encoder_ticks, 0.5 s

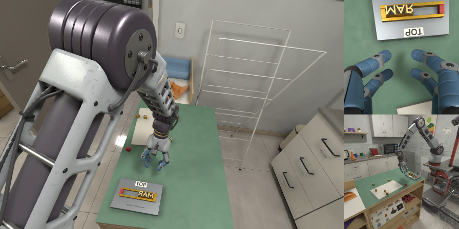R joints 20 41 107 0 48 -104, 666 -157 95, -28 10 -95, 11 99 7, 32, tips 18 -24 147, 18 24 146, -18 24 147, -18 -24 146. Torso joints 505. Base. Camera 298 -204 730, 74 0 -68, 9 -99 10
2271,2520,3270,2045,2599,867,32,18,-24,147,18,24,146,-18,24,147,-18,-24,146,505,0,0,2048

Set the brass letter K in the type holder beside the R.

2189,2562,3185,1804,2615,745,32,18,-24,147,18,24,146,-18,24,147,-18,-23,146,505,0,0,2048
